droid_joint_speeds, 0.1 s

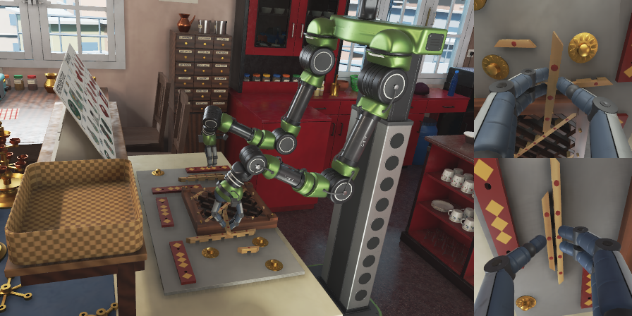R joints 4 10 104 -38 -111 -112, 495 -304 89, -8 9 -99, -1 100 9, 15, tips 0 -17 145, 12 15 147, -12 15 146. L joints 2 11 106 7 -78 169, 579 228 104, -1 2 -100, 98 -17 -2, 6, tips 0 11 144, 12 -12 146, -12 -12 146. Torso joints 588. Base. Camera 961 1331 808, -31 -87 -37, -95 31 8

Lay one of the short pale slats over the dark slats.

[0.02, -0.01, 0.01, 0.00, 0.01, -0.01, 0.88, 0.000, 0.000, 0.000, 0.000, 0.000, 0.000, 0.000, 0.000, 0.000, -0.53, 0.13, -0.18, 0.07, 0.00, -0.05, 1.00, 0.000, 0.000, 0.000, 0.000, 0.000, 0.000, 0.000, 0.000, 0.000, 0.000, 0.000, 0.000, 0.00]
